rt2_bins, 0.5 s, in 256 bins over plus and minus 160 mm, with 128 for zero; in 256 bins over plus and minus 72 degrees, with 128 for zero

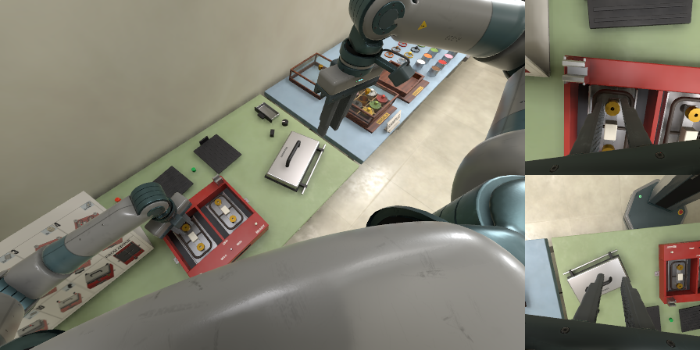R 407 -300 380, 0 0 -100, -19 98 1, 30. L 383 180 55, 0 0 -100, 62 -78 0, 30. Base. Camera 117 -22 779, 46 -16 -87, -32 -95 0

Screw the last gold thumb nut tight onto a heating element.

0 128 128 128 128 128 128 194 128 128 128 128 129 120 226 128 128 128
